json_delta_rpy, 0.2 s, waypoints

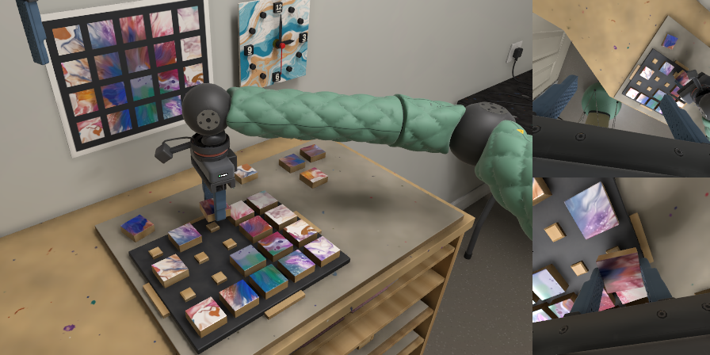R 813 -357 76, 0 0 -100, 88 -47 0, 47. L 872 -67 431, 0 0 -100, 0 -100 0, 110. Camera 334 146 611, 48 -68 -56, -81 -58 1

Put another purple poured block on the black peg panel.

{"right": {"position": {"x": -1.9, "y": 13.4, "z": -8.2}, "rotation": {"roll": 0.0, "pitch": 0.1, "yaw": 9.5}, "grip": 0.37}, "left": {"position": {"x": -0.2, "y": -0.8, "z": 0.0}, "rotation": {"roll": -0.1, "pitch": -0.1, "yaw": 0.0}}}
